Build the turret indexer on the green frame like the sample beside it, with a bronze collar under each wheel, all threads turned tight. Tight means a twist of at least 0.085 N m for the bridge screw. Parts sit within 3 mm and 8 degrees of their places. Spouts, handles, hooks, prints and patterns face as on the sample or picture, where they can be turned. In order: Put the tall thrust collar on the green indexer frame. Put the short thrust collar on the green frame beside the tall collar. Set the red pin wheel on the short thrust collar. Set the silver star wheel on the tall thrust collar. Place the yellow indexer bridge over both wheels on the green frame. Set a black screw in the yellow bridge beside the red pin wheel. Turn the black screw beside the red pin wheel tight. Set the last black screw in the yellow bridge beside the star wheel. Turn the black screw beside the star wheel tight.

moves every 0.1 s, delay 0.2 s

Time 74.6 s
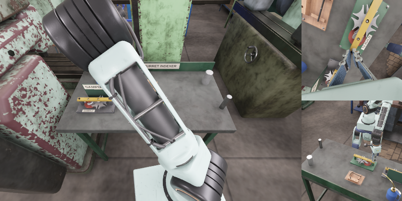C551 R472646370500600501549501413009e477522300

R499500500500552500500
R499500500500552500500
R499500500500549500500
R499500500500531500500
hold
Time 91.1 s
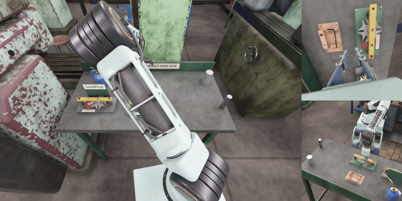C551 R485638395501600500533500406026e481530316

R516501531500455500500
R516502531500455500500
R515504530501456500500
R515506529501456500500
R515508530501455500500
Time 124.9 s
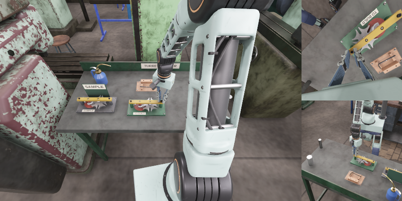C551 R516646370501600499408501538017e529510313

R500500500500508500483
R500500500500517500500
R500500500500531500500
R501500500500543500500
R501500500500548500500e485499498
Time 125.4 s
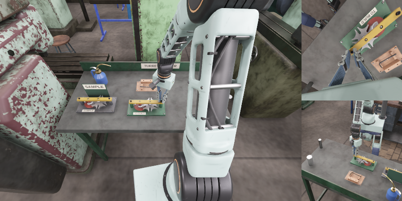C551 R516646370501600499416501554009e527510313

R501500500500550500500
R501500500500550500500
R501500500500550500500
R501500500500549500500
R501500500500549500500
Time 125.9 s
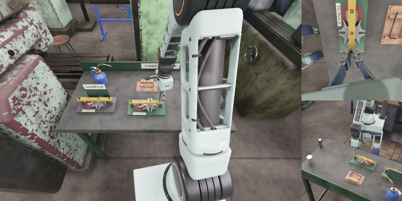C551 R516646370500600499492501600008e520510312

R501500500500549500500
R500500500500550500500
R500500500500550501500e484502498
R500500500500549501500
R500500500500550500500
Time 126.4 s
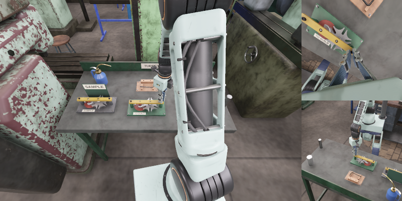C551 R516646370500600500575500566008e513511311

R500500500499549500500
R500500500499549500500
R500500500499549500500
R500500500500550500500
R500500500500548500500
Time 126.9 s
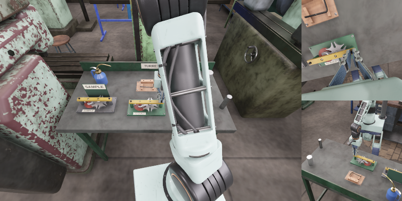C551 R516646370500600500598500480008e505513310

R500500500500541501500e484506499
R500500500500534501500
R500500500500530500500
R500500500500529500500
R500500500500529500500
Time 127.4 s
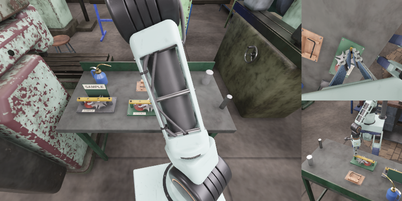C551 R517646370500600501556500417008e497515309

R500500500500529500500
R500500500500529501500
R500500500500529501500
R500500500500529500500
R500500500500529500500
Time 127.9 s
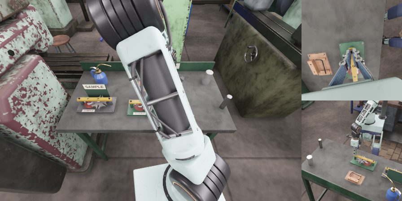C551 R517646370500600500504500400008e491518309

R500500500500529500500
R500500500500529500500e485509499
R500500500500530500500
R500500500500529500500
R500500500500529500500
